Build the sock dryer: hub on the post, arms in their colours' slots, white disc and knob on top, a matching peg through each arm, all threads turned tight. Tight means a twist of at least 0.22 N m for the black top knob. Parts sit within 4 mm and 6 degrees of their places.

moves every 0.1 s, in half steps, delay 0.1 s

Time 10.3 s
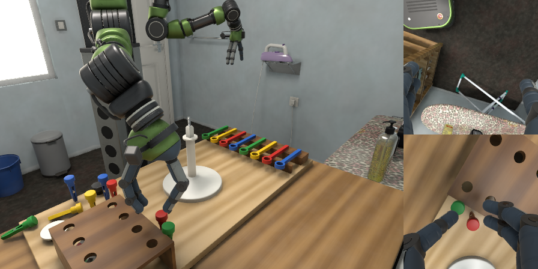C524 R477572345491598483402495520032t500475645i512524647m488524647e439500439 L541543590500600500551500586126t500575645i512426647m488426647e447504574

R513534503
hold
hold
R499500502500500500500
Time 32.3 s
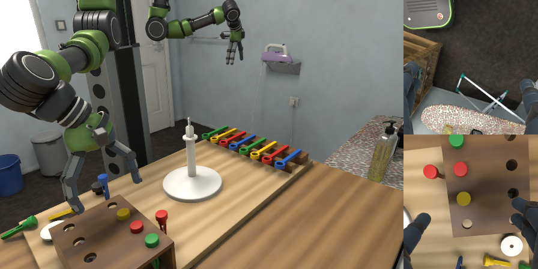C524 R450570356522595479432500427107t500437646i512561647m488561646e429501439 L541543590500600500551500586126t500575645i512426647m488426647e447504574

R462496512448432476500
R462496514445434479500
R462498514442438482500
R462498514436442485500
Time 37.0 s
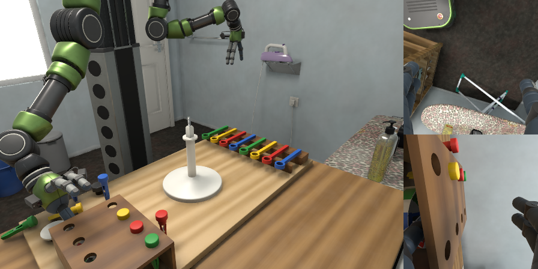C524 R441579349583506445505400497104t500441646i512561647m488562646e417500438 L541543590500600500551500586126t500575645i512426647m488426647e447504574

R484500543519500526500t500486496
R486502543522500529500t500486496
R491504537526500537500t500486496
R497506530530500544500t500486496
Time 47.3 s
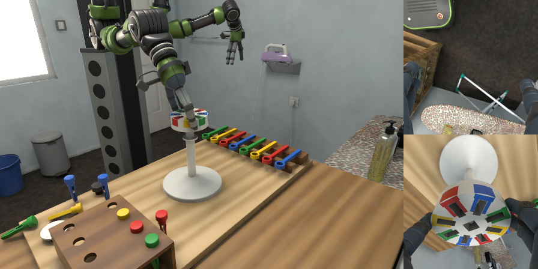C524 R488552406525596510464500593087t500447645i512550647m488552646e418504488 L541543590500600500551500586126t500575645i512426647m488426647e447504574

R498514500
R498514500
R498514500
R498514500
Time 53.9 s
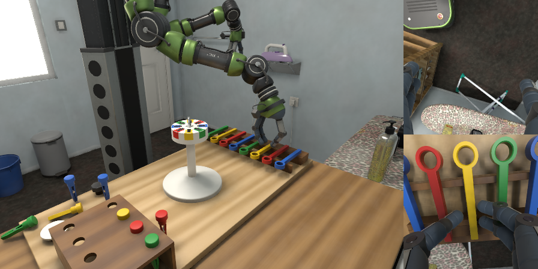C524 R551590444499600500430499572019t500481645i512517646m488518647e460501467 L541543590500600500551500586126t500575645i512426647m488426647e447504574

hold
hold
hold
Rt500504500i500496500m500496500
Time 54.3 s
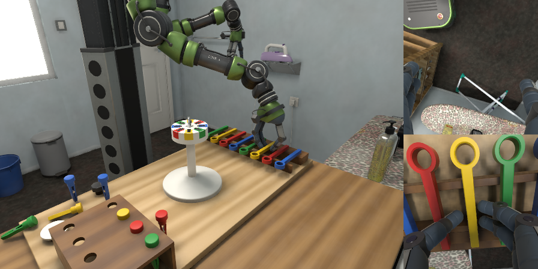C524 R551593444499600500430499572019t500481645i512517646m488518647e461501467 L541543590500600500551500586126t500575645i512426647m488426647e447504574

Rt500505500m500495500
Rt500505500i500496500m500495500
Rt500505500i500495500m500495500
Rt500505500m500495500
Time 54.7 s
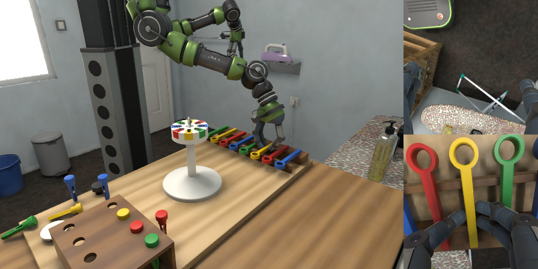C524 R551593444499600500430500572011t500486645i512514646m488513647e461501467 L541543590500600500551500586126t500575645i512426647m488426647e447504574

Rt500501500i500499500m500499500
Rt500508496i500494497m500493497
Rt500516492i500488495m500487494
R498492500t500521489i500484493m500483492
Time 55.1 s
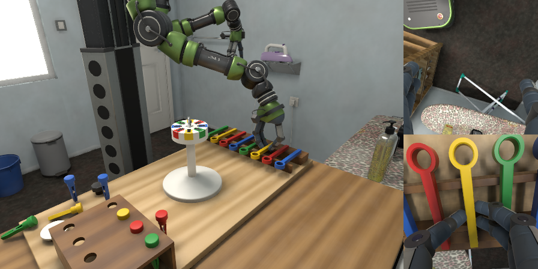C524 R551593444499600500430499572008t500488645i512512646m488512647e461501467 L541543590500600500551500586126t500575645i512426647m488426647e447504574

R500460498500502500500t500519490i500485493
R498422490500512500500t500519490i500484493m500483492
R495396464500550500500
R490392437500592500500
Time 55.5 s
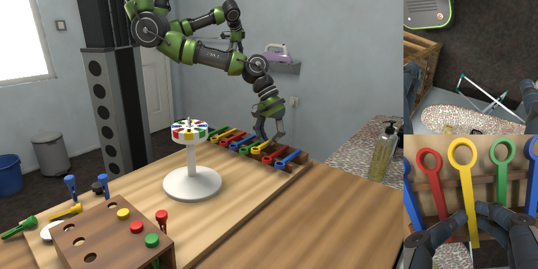C524 R551586443499600500433499574006t500489644i512512646m488512647e459501467 L541543590500600500551500586126t500575645i512426647m488426647e447504574

R484406413500628498500
R485424403499644494500
R484438399497650486500
R482450399495650481500
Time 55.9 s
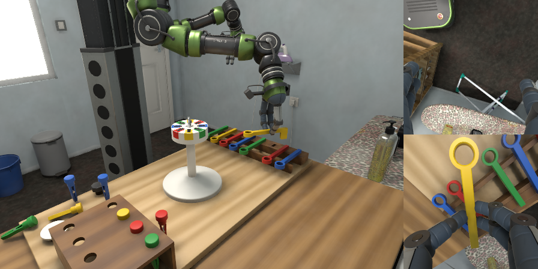C524 R549572431502600501493499600006t500489644i512512646m488512647e463500465 L541543590500600500551500586126t500575645i512426647m488426647e447504574

R478456400497648472500
R477458403499648463500
R472460408501644456500
R467462413504642450500
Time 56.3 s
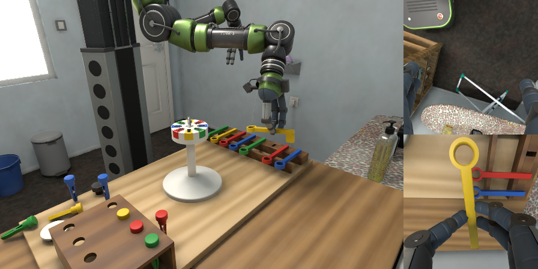C524 R547565415516598493569494573006t500489644i512512646m488512647e468497459 L541543590500600500551500586126t500575645i512426647m488426647e447504574

R461464421509640448500
R455464429515640447500
R449464437523638446500
R442462443530638447500
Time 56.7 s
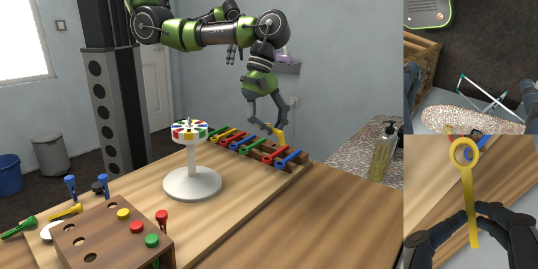C524 R542559402533592478594467503006t500489644i512512646m488512647e464498455 L541543590500600500551500586126t500575645i512426647m488426647e447504574

R435462449537638451500
R429460456544638456500
R423460464547636459500
R416460472550636462500
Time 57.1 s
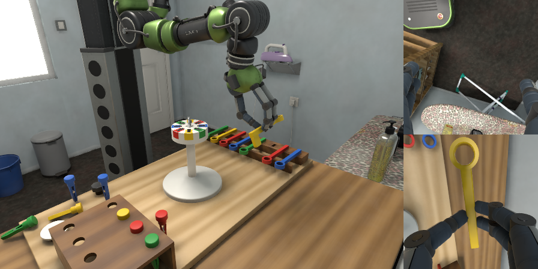C524 R532553393537587468556452433006t500489644i512512646m488512647e454501452 L541543590500600500551500586126t500575645i512426647m488426647e447504574

R412460479553638472500
R408460487557638481500
R407464493558638493500
R408466495559638503500
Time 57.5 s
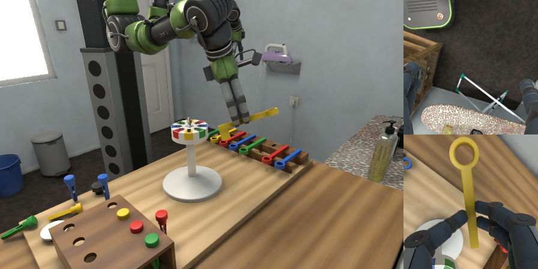C524 R517547389526592470484473405006t500489644i512512646m488512647e445503454 L541543590500600500551500586126t500575645i512426647m488426647e447504574

R408470497557638514500
R408474497555638521500
R406484497542640520500
R408494497529638515500t500518492m500482492
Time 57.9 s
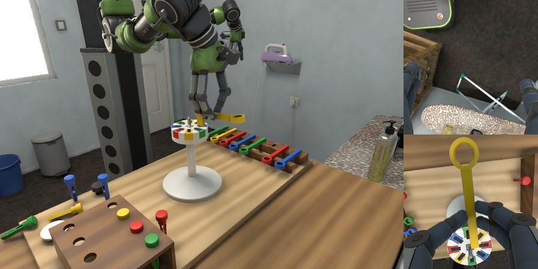C524 R502542388502599489421495439006t500489644i512512646m488512647e441504454 L541543590500600500551500586126t500575645i512426647m488426647e447504574

R421518500513614511500
R443536502503582505500
R468534502499546502500
R484522502498522500500
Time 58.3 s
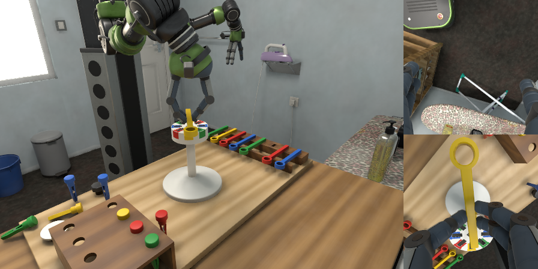C524 R490545388493600500400493495006t500489645i512512646m488512646e436505460 L541543590500600500551500586126t500575645i512426647m488426647e447504574

R494508501
hold
hold
hold
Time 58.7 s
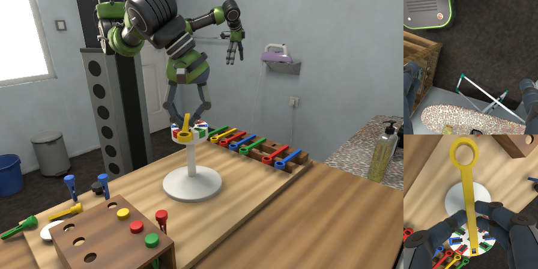C524 R489547388493600500400493501006t500489645i512512646m488512646e434506462 L541543590500600500551500586126t500575645i512426647m488426647e447504574

hold
hold
R499498504
hold
hold
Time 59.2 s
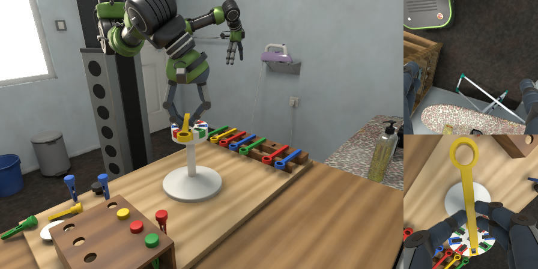C524 R489547388493600500400493501006t500489645i512512646m488512646e434506462 L541543590500600500551500586126t500575645i512426647m488426647e447504574

hold
hold
R498502500
R500506500
R500510500
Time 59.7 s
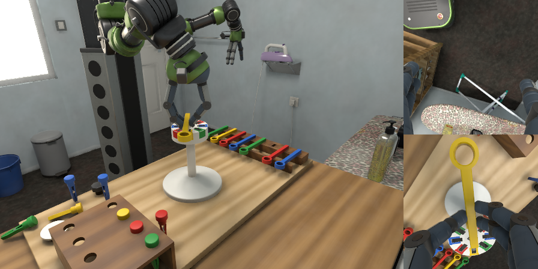C524 R489548388493600500400493501006t500489645i512512646m488512646e434506463 L541543590500600500551500586126t500575645i512426647m488426647e447504574

R500512502
R499514502
R499514502
R497514503498502500500
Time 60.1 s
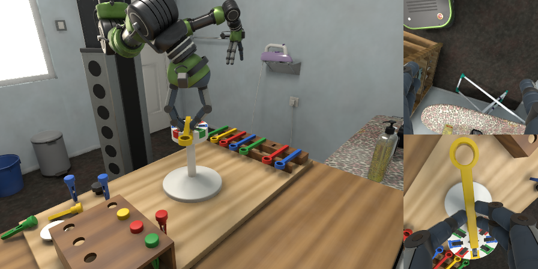C524 R489550388492600500400492501006t500489645i512512646m488512646e434506463 L541543590500600500551500586126t500575645i512426647m488426647e447504574

R497514503
R497514503496500501500
R499514502
R499514502496500499500
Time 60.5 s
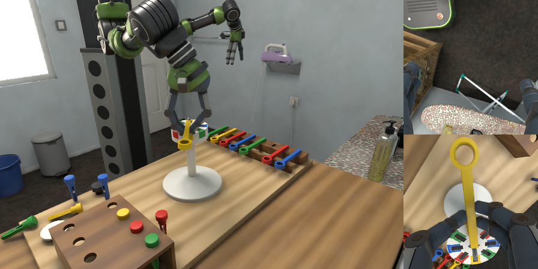C524 R489552388492600499400492501006t500489645i512512646m488512646e434506464 L541543590500600500551500586126t500575645i512426647m488426647e447504574

R499514502
R499512502
hold
R499502502498500500500
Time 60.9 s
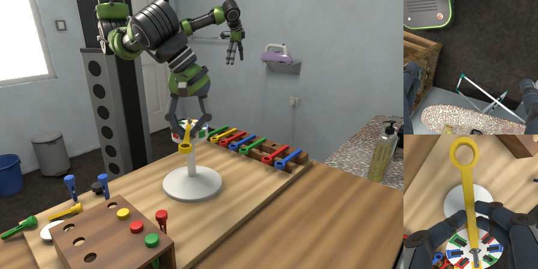C524 R489555389492600498400493501006t500489645i512512646m488512646e433506465 L541543590500600500551500586126t500575645i512426647m488426647e447504574

hold
hold
hold
Rt500512495i500489495m500488495
Rt500503499i500497499m500497499
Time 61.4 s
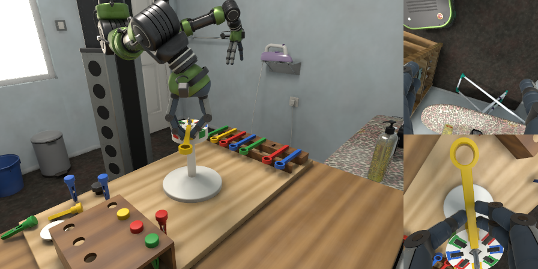C524 R489555389492600497400492501006t500489645i512512646m488512646e433506465 L541543590500600500551500586126t500575645i512426647m488426647e447504574

R497496503t500499500i500501500m500501500
Rt500498500i500502500m500502500
R497494503t500497500i500503500m500503500
R499490502500498500500t500497500i500503500m500503500
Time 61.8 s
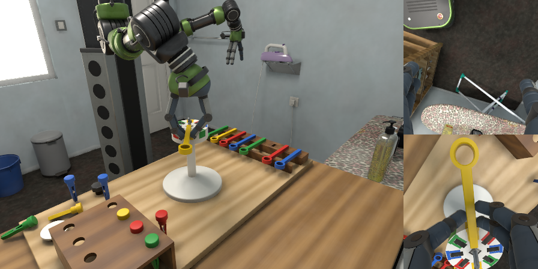C524 R489555389492600497400492501010t500486645i512514647m488514647e433506465 L541543590500600500551500586126t500575645i512426647m488426647e447504574

R504462507502492500500i500503500m500503500
R517436518503482497500t500498500
R552442549507450494500t500498500
R587472581511414493500
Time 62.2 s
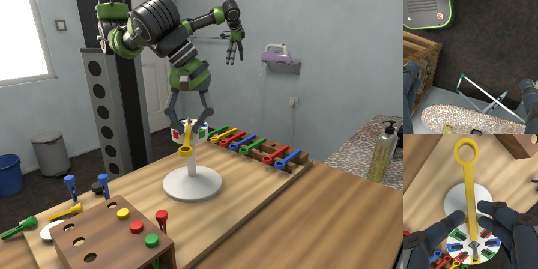C524 R490550390493600497400493498016t500483645i512517647m488517647e433506464 L541543590500600500551500586126t500575645i512426647m488426647e447504574

R612512605512388491500
R619542618512378489500t500499500
R613558626511374485500
R603566635510372481500
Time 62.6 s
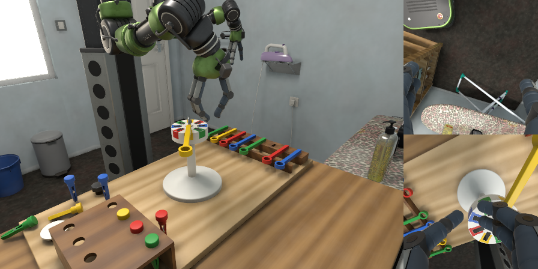C524 R506549404497600500415498448018t500482645i512517647m488517647e438505461 L541543590500600500551500586126t500575645i512426647m488426647e447504574

R585570645504370476500
R570570653501370473500
R550572663499372471500
R534570665499376471500
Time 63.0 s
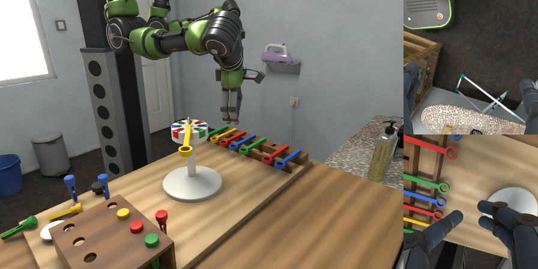C524 R521560426507600504470505405019t500481645i512517647m488517647e444505460 L541543590500600500551500586126t500575645i512426647m488426647e447504574

R519570660497384474500
R512570650496392478500
R507574632497406486500
R506576610499420494500
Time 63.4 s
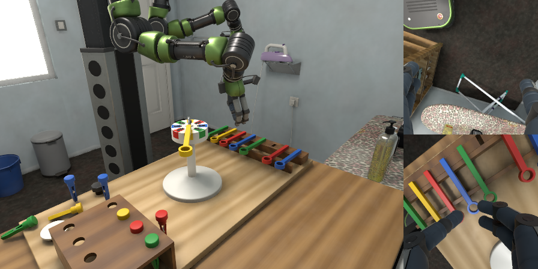C524 R527572451517598510536503407019t500481645i512517647m488517647e445505464 L541543590500600500551500586126t500575645i512426647m488426647e447504574

R503578578500444498500
R502574549500464498500
R500552525500482498500
R499528511
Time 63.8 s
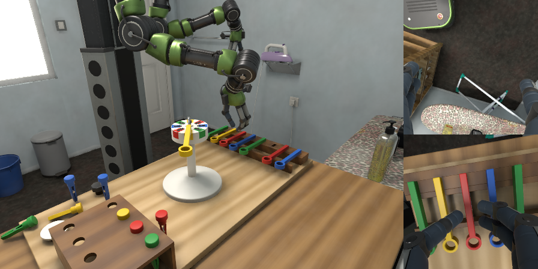C524 R528584466515598514567501426019t500481645i512517647m488517647e451504466 L541543590500600500551500586126t500575645i512426647m488426647e447504574

hold
hold
hold
hold
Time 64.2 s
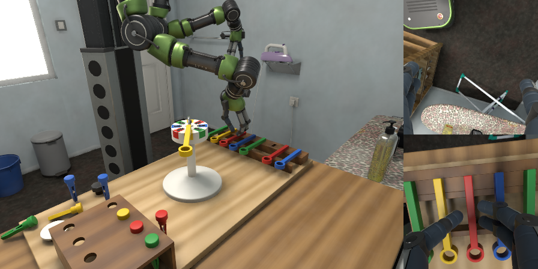C524 R528588468515598515570500429019t500481645i512517647m488517647e453503466 L541543590500600500551500586126t500575645i512426647m488426647e447504574

hold
hold
R500498498
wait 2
R498500499
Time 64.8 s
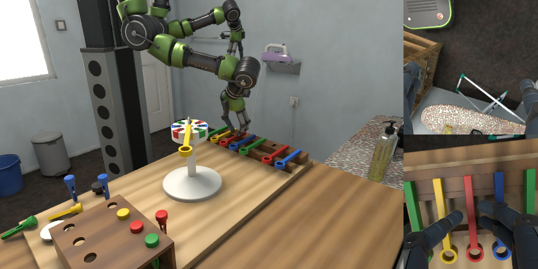C524 R528588468515598515570500429019t500481645i512517647m488517647e453503466 L541543590500600500551500586126t500575645i512426647m488426647e447504574

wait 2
R498520500
R498538500
R498538500
R498522500
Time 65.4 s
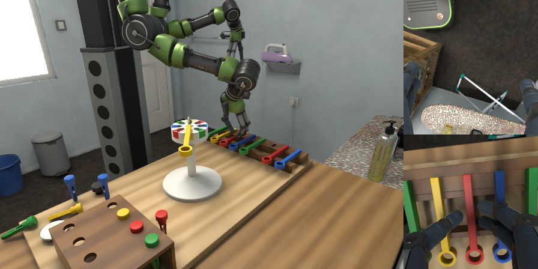C524 R528590467515598515570500428019t500481645i512517647m488517647e454503465 L541543590500600500551500586126t500575645i512426647m488426647e447504574

hold
hold
Rm500501500
hold
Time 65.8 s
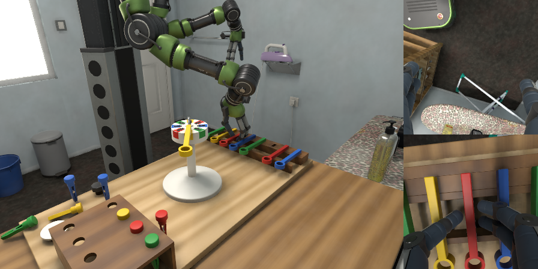C524 R528593467515598515570500429019t500481645i512517647m488517647e455503465 L541543590500600500551500586126t500575645i512426647m488426647e447504574

hold
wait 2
Rt500504500i500496500m500496500
Ri500495500m500495500
Rt500505500i500495500m500495500
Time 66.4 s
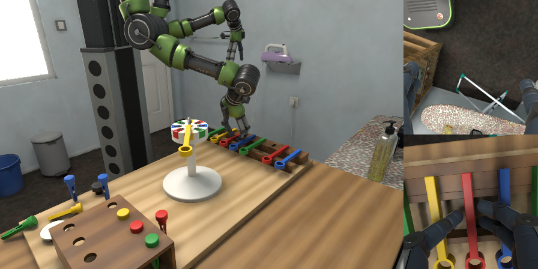C524 R528593467515598515570500428018t500482645i512517647m488517647e455503465 L541543590500600500551500586126t500575645i512426647m488426647e447504574

Rt500505500i500495500m500495500
Rt500505500i500495500m500495500
Rt500503499i500497499m500497499
Rt500511495i500491496m500491496
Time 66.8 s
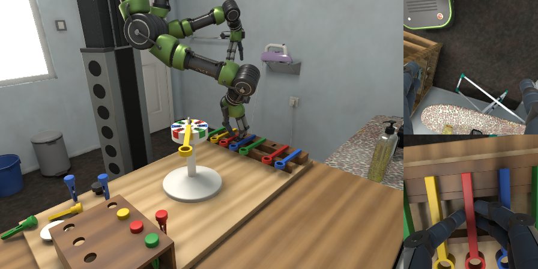C524 R528593467515598515570500429009t500486646i512512647m488512647e455502465 L541543590500600500551500586126t500575645i512426647m488426647e447504574

Rt500518490i500486493m500486493
R498494500t500520489i500484492m500484492
R498466500t500520490i500483492m500483492
R498434499499496496500t500519491
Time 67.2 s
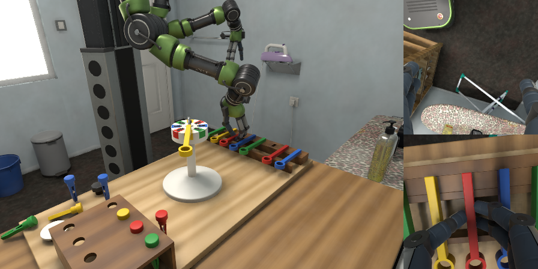C524 R528593467515598515570500428006t500488644i512511646m488511646e455503465 L541543590500600500551500586126t500575645i512426647m488426647e447504574

R492412492493484479500
R483406482484466461500
R473408466471438450500
R465410451456414447500
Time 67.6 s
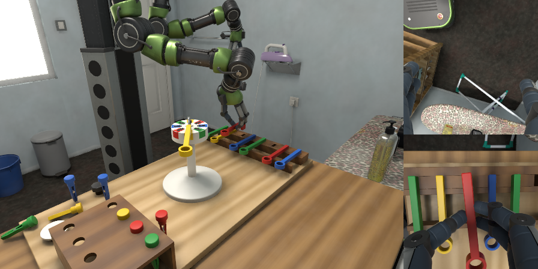C524 R527580466526596512576488437006t500488644i512511646m488511646e446505467 L541543590500600500551500586126t500575645i512426647m488426647e447504574

R462416442443396461500
R461424436432388478500
R462432433429384496500
R464438433428382508500
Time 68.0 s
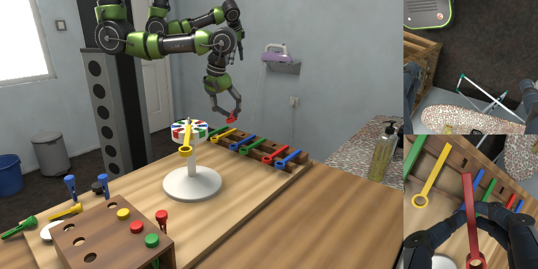C524 R521567456542591503591458494006t500488644i512511646m488511646e431506471 L541543590500600500551500586126t500575645i512426647m488426647e447504574

R464440433431380522500
R464440433436378533500
R464442433445378543500
R466442432455378551500
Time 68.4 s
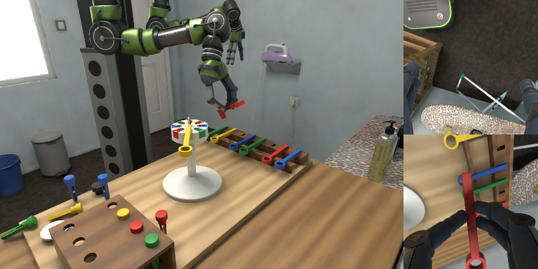C524 R516557445533594495573478564006t500488644i512511646m488511646e425506472 L541543590500600500551500586126t500575645i512426647m488426647e447504574

R466444432469378557500
R468444432481378563500
R466448430491376562500
R466450430500374558500
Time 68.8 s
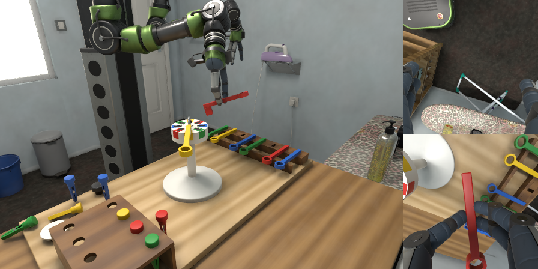C524 R510549435506600493517506598006t500488644i512511646m488511646e425506472 L541543590500600500551500586126t500575645i512426647m488426647e447504574

R463462429507372550500
R464476433508376539500
R472504445507400527500
R480528462504430515500
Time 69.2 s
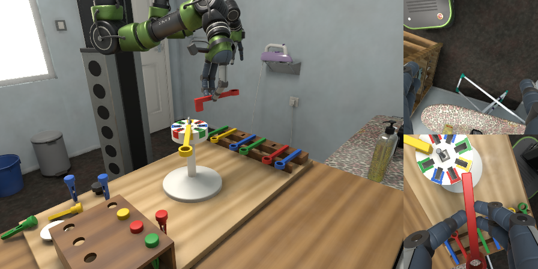C524 R505543424483598493449497586006t500488644i512511646m488511646e426506472 L541543590500600500551500586126t500575645i512426647m488426647e447504574

R489530480502460508500
R494522491
hold
hold
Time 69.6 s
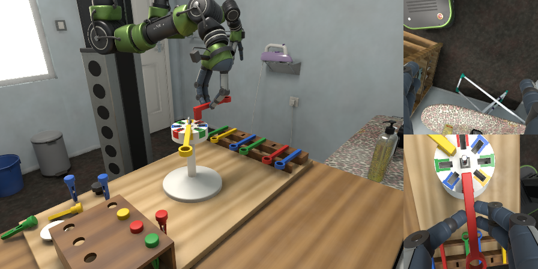C524 R503547420480598490430493571006t500488644i512511646m488511646e424506474 L541543590500600500551500586126t500575645i512426647m488426647e447504574

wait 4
R497498503
hold
hold
hold
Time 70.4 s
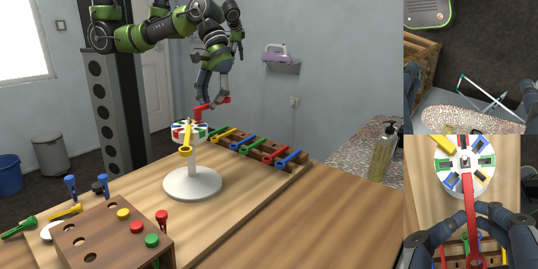C524 R503548420480598490430493571006t500488644i512511646m488511646e424506474 L541543590500600500551500586126t500575645i512426647m488426647e447504574

hold
R498504500t500518492i500482492
R498508500499502502500
R498512500
R498514500
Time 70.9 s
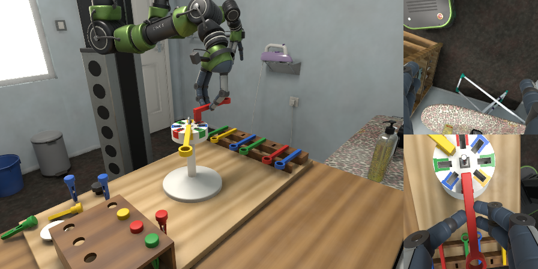C524 R503548420480597490431493572006t500488645i512511646m488511646e424506474 L541543590500600500551500586126t500575645i512426647m488426647e447504574

R498514500
R498514500
R498514500501500498500
R496514501
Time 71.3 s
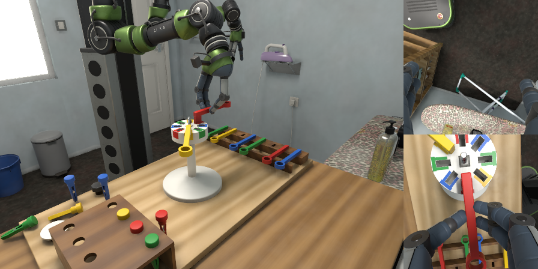C524 R503551420479597490431493572006t500488645i512511646m488511646e424506474 L541543590500600500551500586126t500575645i512426647m488426647e447504574

R496514499
R496514499501500498500
R498514499
R498514499503500497500
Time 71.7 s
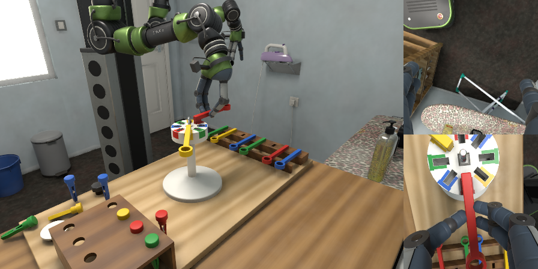C524 R503553420480598491431493572006t500488645i512511646m488511646e423506474 L541543590500600500551500586126t500575645i512426647m488426647e447504574

R498514500
R498510500501500498500
hold
hold
